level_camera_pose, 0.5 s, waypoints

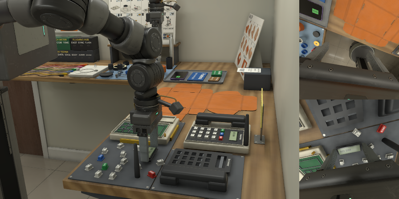R -19 413 816, 0 100 0, -30 0 -95, 72. L 26 211 1455, 0 100 0, -15 0 -99, 110. Base. Camera 1240, -1 31 95, 100 5 0
R495603454500600500470500405072 L507553614500600500485500401110 B500500500

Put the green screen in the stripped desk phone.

R495603454500600500470500405058
